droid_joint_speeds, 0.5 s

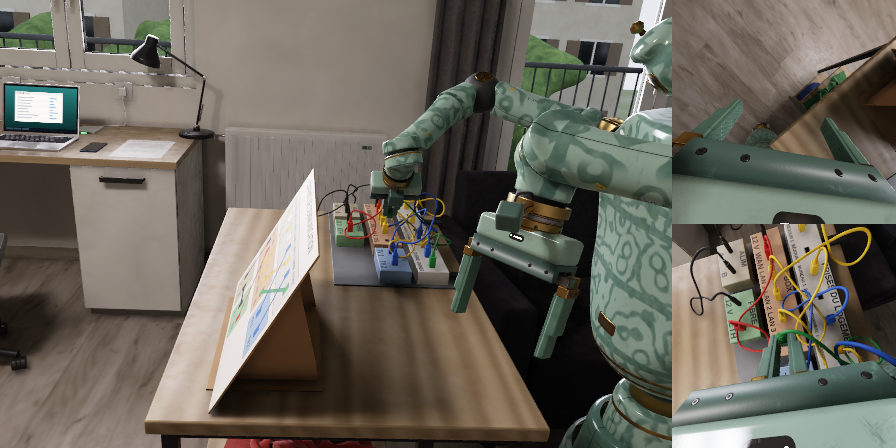R joints 121 41 -127 96 -137 116 -76, 523 -374 118, -3 -58 -82, -100 4 1, 12. L joints 138 59 -116 109 -120 108 -134, 503 344 237, 20 15 -97, 57 -82 -1, 110. Torso joints 268. Base. Camera 747 932 582, -7 -93 -36, -100 5 6

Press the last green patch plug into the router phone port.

[-0.16, -0.07, -0.06, -0.01, -0.11, -0.07, 0.15, 1.00, 0.00, 0.00, 0.00, 0.00, 0.00, 0.00, 0.00, 0.00, 0.000, 0.000, 0.000, 0.000]
